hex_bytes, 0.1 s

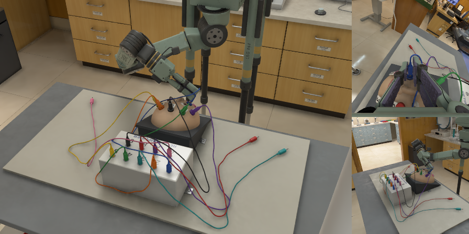R 41 729 1060, 76 58 -28, -7 -37 -93, 11. Base. Camera 896, -1 62 79, 100 2 0

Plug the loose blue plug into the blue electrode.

7CB80380F7EF7D9804FFD800800800
